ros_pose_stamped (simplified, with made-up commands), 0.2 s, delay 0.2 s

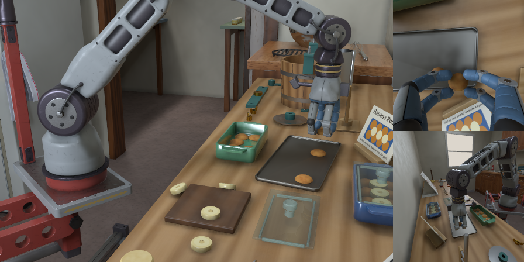R 807 -419 41, 0 -1 -100, 91 41 0, 18, tips 19 -18 130, 18 16 130, -18 17 130, -18 -17 131. Base. Camera -67 -1044 422, 57 75 -34, 79 -61 -1
pose: {position: {x: 0.8072, y: -0.4189, z: 0.0409}, orientation: {x: 0.542, y: 0.841, z: -0.002, w: 0.004}}
gripper: {position: 0.0178}
thumb: {thumb_x: 0.0185, thumb_y: -0.0176, thumb_z: 0.1302}
index: {index_x: 0.0184, index_y: 0.0162, index_z: 0.1302}
middle: {middle_x: -0.0184, middle_y: 0.0171, middle_z: 0.1304}
ring: {ring_x: -0.0184, ring_y: -0.0172, ring_z: 0.1307}
base: {forward: 0.0000, left: 0.0000, turn_left: 0.000}

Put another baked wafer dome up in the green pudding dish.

pose: {position: {x: 0.7419, y: -0.3564, z: 0.0615}, orientation: {x: 0.506, y: 0.860, z: -0.029, w: 0.054}}
gripper: {position: 0.0148}
thumb: {thumb_x: 0.0185, thumb_y: -0.0166, thumb_z: 0.1298}
index: {index_x: 0.0184, index_y: 0.0142, index_z: 0.1289}
middle: {middle_x: -0.0184, middle_y: 0.0147, middle_z: 0.1292}
ring: {ring_x: -0.0184, ring_y: -0.0143, ring_z: 0.1293}
base: {forward: -0.0002, left: -0.0002, turn_left: 0.000}
